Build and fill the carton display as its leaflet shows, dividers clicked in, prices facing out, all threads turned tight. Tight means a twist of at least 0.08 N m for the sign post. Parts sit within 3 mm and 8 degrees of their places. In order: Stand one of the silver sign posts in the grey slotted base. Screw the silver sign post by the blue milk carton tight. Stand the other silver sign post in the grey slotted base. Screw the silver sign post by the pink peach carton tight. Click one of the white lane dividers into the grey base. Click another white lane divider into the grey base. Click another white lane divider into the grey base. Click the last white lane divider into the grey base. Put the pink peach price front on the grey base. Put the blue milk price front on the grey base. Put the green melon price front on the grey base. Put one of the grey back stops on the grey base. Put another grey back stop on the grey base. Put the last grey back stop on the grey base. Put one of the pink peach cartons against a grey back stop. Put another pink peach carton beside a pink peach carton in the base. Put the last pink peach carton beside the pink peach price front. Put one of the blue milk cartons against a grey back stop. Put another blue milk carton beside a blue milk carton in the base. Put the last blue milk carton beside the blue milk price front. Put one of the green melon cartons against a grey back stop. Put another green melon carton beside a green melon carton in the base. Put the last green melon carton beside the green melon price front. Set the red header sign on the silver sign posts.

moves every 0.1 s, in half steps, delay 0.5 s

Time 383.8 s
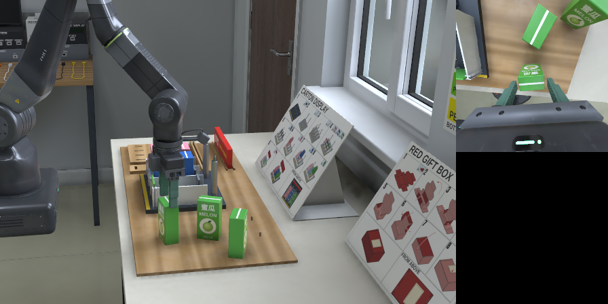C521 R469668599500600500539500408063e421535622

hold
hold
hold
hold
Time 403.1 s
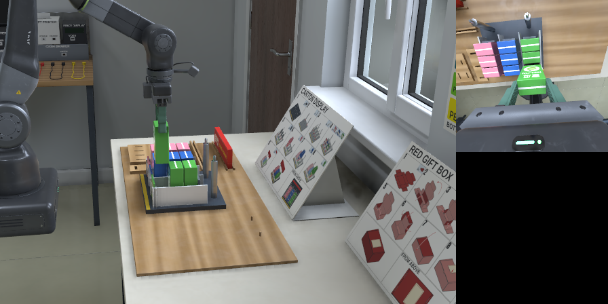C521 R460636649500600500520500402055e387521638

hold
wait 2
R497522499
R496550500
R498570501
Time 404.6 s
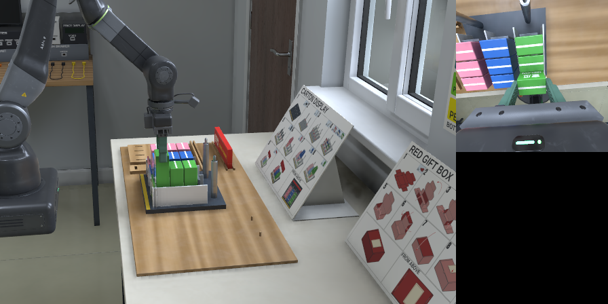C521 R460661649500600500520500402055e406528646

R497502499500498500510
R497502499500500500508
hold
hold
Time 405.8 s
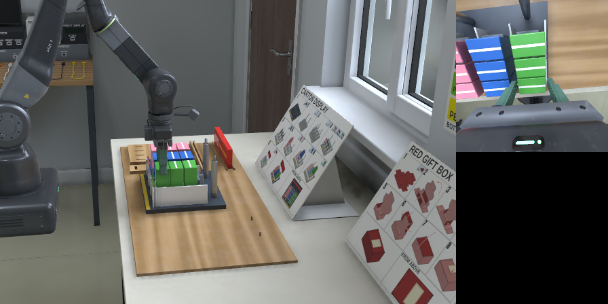C521 R460662649500600500520500402063e405528645

R552496622500440500500
R552498622500440500500
R552498622502440499500
R554498621502440499500
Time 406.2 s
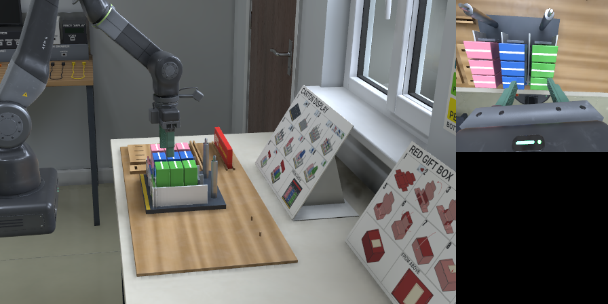C521 R465655661500600500543500410063e405528651

R554498621500440500500
R554500621500440500500
R554502621502440499500
R553510619502440499500
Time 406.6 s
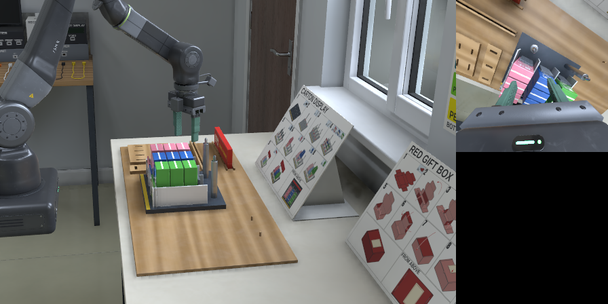C521 R477654688500600499578499437063e412536664

R550524614502442499500
R543546597502454499500
R533562575502466499500
R520566544502482499500
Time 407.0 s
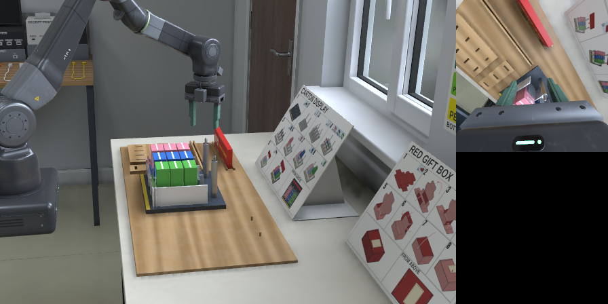C521 R489654714500600499597500477063e421549679

R509558520
R502532503
hold
hold
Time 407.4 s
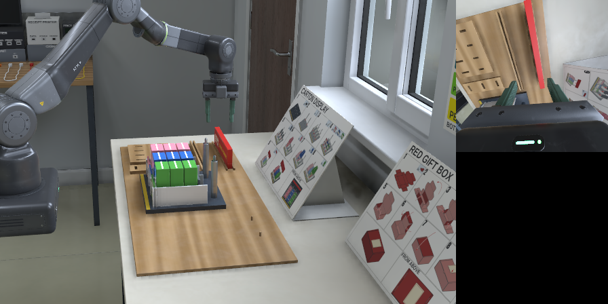C521 R499661738500600499599500516063e429568693

hold
R499500498
hold
hold
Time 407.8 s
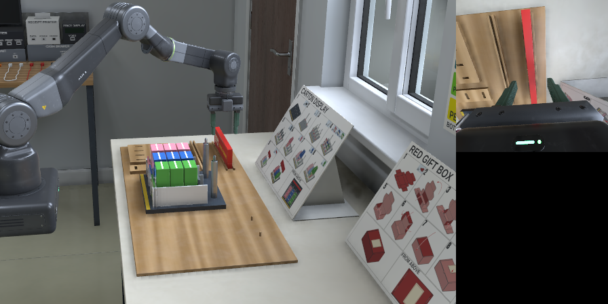C521 R501671742500600500598500521063e431573696

R498498497
hold
hold
hold
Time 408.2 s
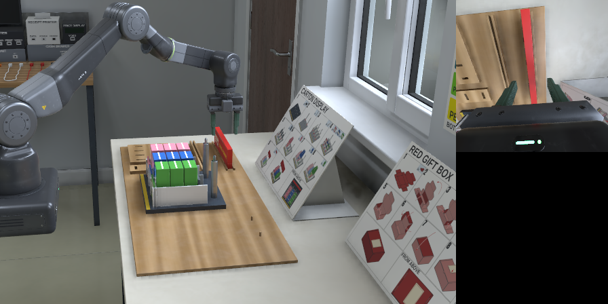C521 R501671742500600500598500521063e431574696

R496518514500500500465
R493538529
R493552525
R498548508
R499528498
R499508498
hold
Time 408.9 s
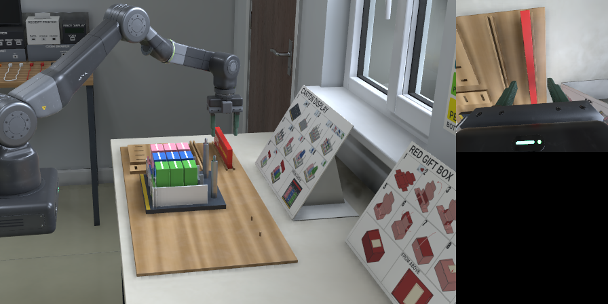C521 R501676745500600500598500521063e431577698

hold
hold
hold
hold
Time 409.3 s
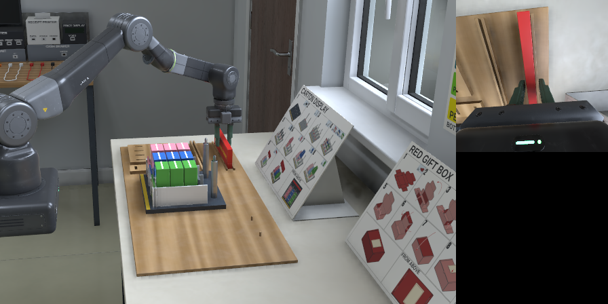C521 R501683747500600500598500521028e432581700

hold
R498496497
hold
R499496498
hold
hold
R498498497500500500479
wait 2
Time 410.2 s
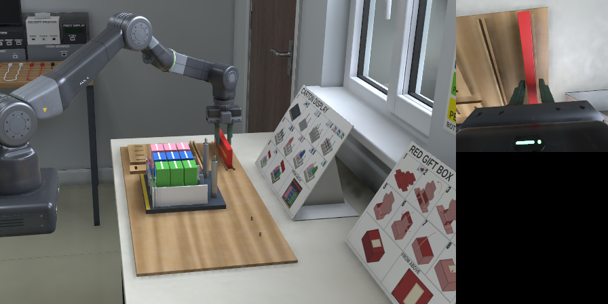C521 R501682747500600500598500521028e432581700

hold
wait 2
R497480499
R497460499
R498430497
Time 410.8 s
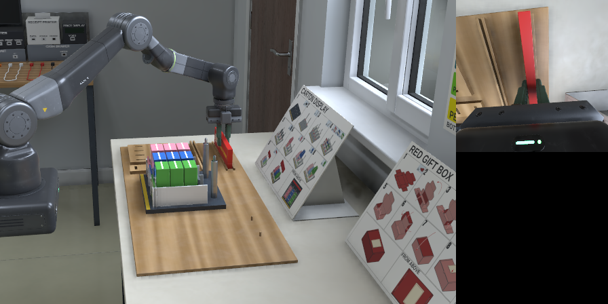C521 R501682747500600500598500521015e432581700

R499408489
R498386476
R494382457
R490394430
R487414407
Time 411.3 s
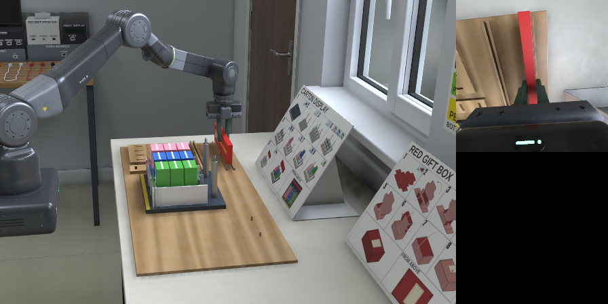C521 R500675747500600500598500521015e431577698

R486442389
R485468375
R483486367
R482494366
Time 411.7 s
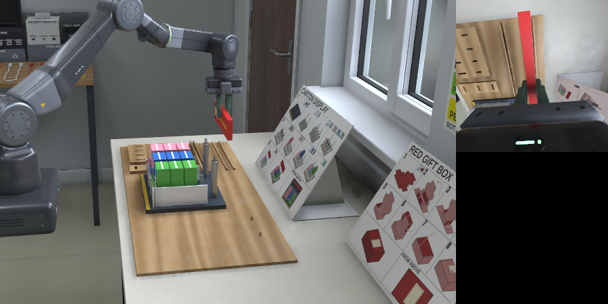C521 R500651738501600500598499521015e426562689

R482498366
R483498367
R484498374
R485500387
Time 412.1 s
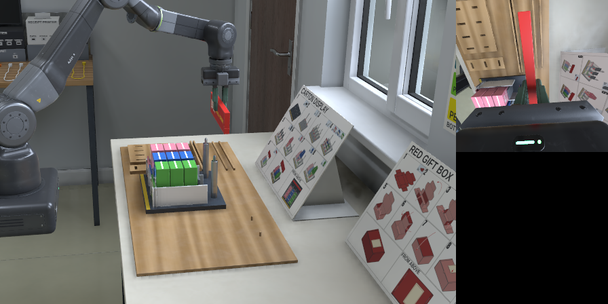C521 R497643712500600500598500521015e421546674

R488506422
R493512458
R497510486
hold
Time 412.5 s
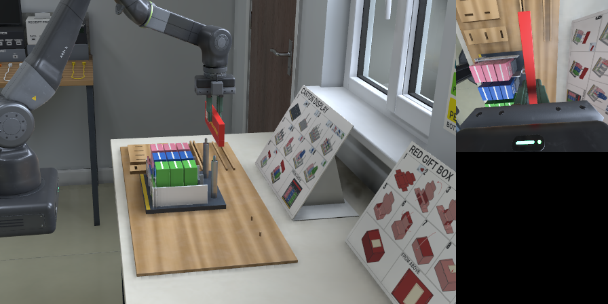C521 R494643688500600500598500521015e418539663

hold
hold
R499498498
R499500498
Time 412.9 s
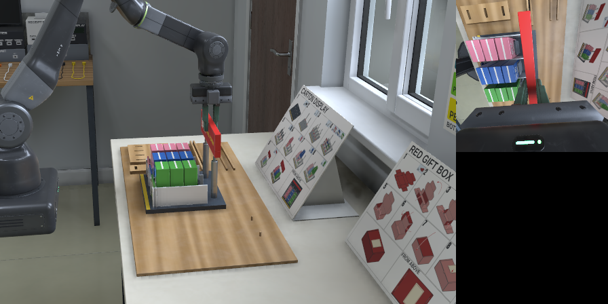C521 R492646673500600500598500521015e417536655

R499504498
R497508499
R497510499
R497510499
R497508499
R499508498
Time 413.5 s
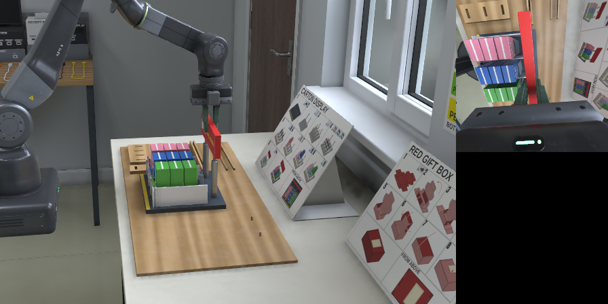C521 R492646673500600500598500521015e417536655

R499510498
R499510498
R497508499
hold
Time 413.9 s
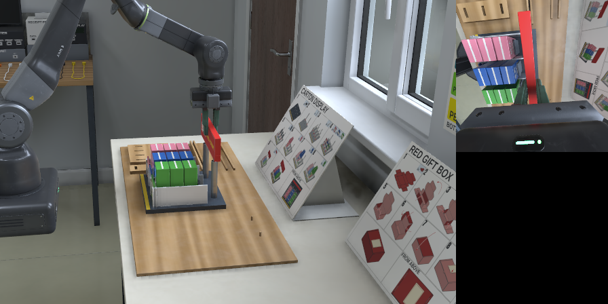C521 R492648673500600500598500521015e418536656

hold
hold
hold
R499498498500500500540
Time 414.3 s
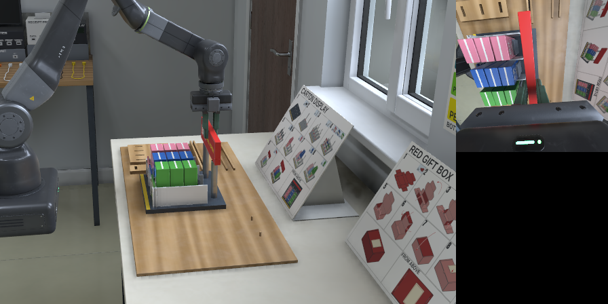C521 R492651673500600500598500521015e419537656

R499498498500500500540
R497498499500500500540
R497498499500500500540
R497498499500500500540
R499500498500500500540
R499500498500500500540
R499498498502500499540
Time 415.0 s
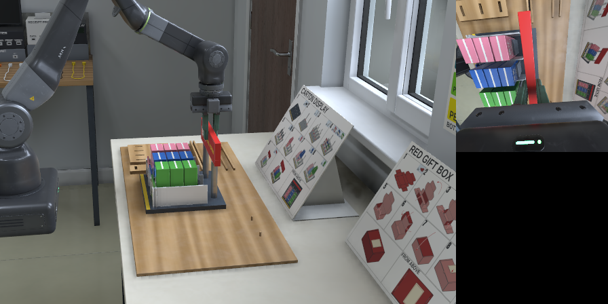C521 R492651673500600500598500521024e419537656

R497498499502500499540
R497498499500500500535
hold
hold
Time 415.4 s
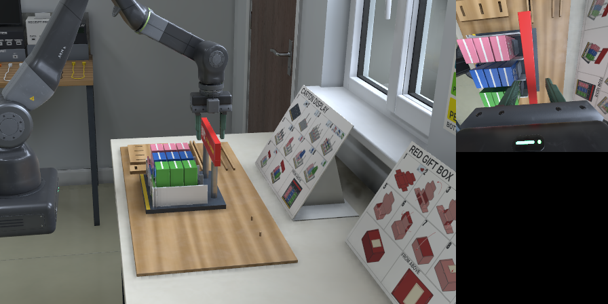C521 R492651673500600500598500521055e419537656

hold
hold
hold
hold
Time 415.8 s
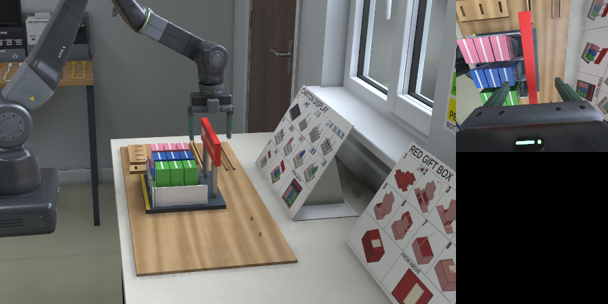C521 R492651673500600500598500521095e419537656

R499486498
R499458498
R495428498
R484410495
R464412493
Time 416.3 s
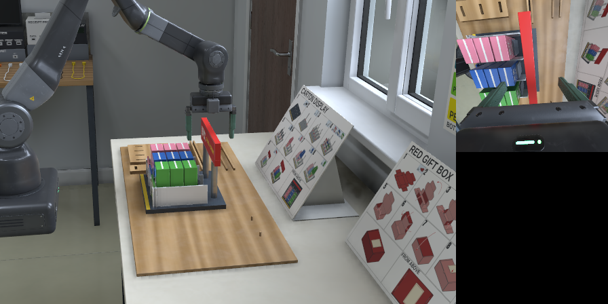C521 R492651673500600500598500521110e419537656

R435436486
R411464481
R396484478
R396496478
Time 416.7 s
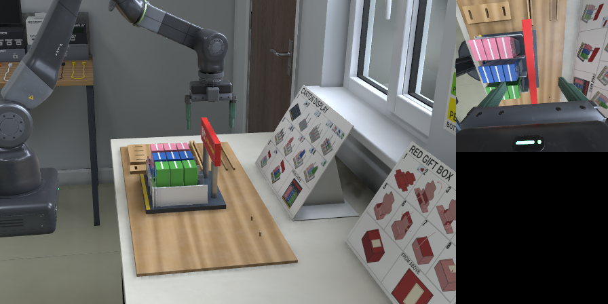C521 R491638673500600500598500521110e413533653

R411500481
R438500487
R471500493
R492500498
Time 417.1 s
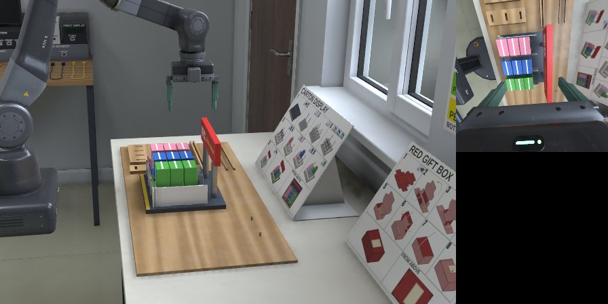C521 R474629669501600500598499521110e396524646

hold
R500498500
hold
hold
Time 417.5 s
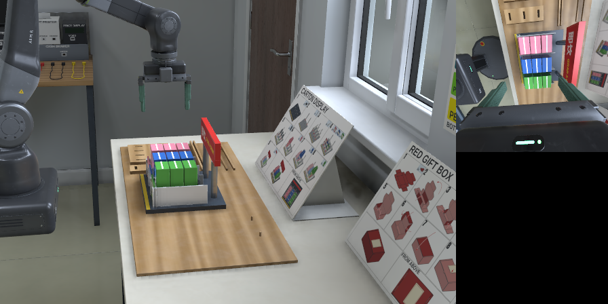C521 R460629666501600500598499521110e385521642

R500500500
hold
R498500501
hold
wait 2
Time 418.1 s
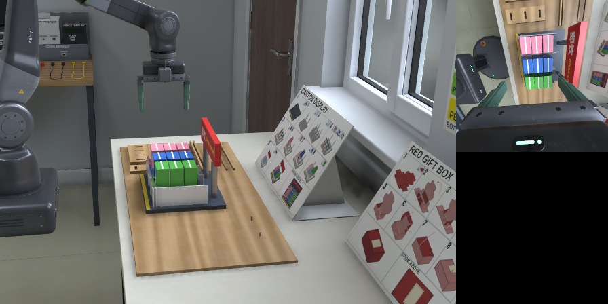C521 R460629666500600500598500521110e385521642

hold
hold
hold
hold
